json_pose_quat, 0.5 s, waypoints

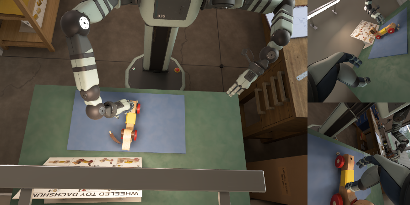R 517 -190 115, 15 14 -98, -66 75 1, 58, tips 13 4 105, 20 75 105, 6 74 105, -8 34 55. L 426 287 184, 24 -23 -94, -72 61 -33, 42, tips 13 -12 105, 20 -67 105, 6 -66 105, -8 -34 56. Base. Camera 793 -115 1065, -32 6 -95, -1 100 6
{"right": {"position": [0.517, -0.190, 0.115], "rotation": [0.097, -0.351, 0.931, 0.040], "gripper": 0.058, "thumb": [0.013, 0.004, 0.105], "index": [0.020, 0.075, 0.105], "middle": [0.006, 0.074, 0.105], "ring": [-0.008, 0.034, 0.055]}, "left": {"position": [0.426, 0.287, 0.184], "rotation": [0.060, -0.413, 0.895, -0.159], "gripper": 0.042, "thumb": [0.013, -0.012, 0.105], "index": [0.020, -0.067, 0.105], "middle": [0.006, -0.066, 0.105], "ring": [-0.008, -0.034, 0.056]}, "base": [0.000, 0.000, 0.000]}

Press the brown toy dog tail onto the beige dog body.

{"right": {"position": [0.518, -0.191, 0.114], "rotation": [0.096, -0.350, 0.931, 0.041]}, "left": {"position": [0.427, 0.286, 0.184], "rotation": [0.059, -0.413, 0.895, -0.158], "index": [0.021, -0.067, 0.105], "ring": [-0.008, -0.033, 0.055]}, "base": [0.031, -0.045, 0.000]}
